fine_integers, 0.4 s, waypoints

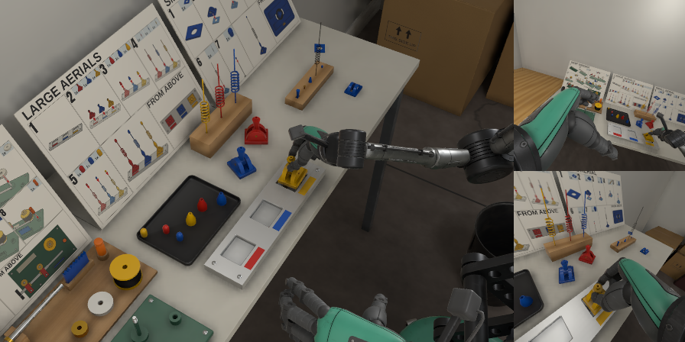R 534 -228 76, 45 5 -89, 18 -98 4, 1, tips 15 36 124, 16 58 125, 6 45 63, -10 43 56, -22 42 51. L 408 246 371, 21 -80 -57, -98 -14 -17, 96, tips 15 12 123, 21 -106 124, 4 -106 125, -13 -107 122, -28 -104 102. Base. Camera 423 661 1081, 14 -64 -76, -98 -20 0
53362,-22827,7639,-30359,-2849,-7318,100,1520,3571,12422,1576,5836,12533,641,4506,6295,-1026,4263,5609,-2205,4184,5088,40791,24572,37130,17547,-16621,10797,9600,1503,1196,12309,2112,-10564,12424,396,-10617,12530,-1256,-10692,12153,-2814,-10437,10222,0,0,0

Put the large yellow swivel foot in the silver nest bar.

53679,-22629,6927,-30352,-2894,-7368,26,1634,4350,12199,1688,5072,12299,637,4504,6280,-1039,4292,5606,-2141,4104,5148,40771,24562,37139,17547,-16624,10798,9600,1501,1195,12310,2112,-10562,12425,396,-10616,12531,-1257,-10692,12153,-2815,-10436,10223,-3,-19,0
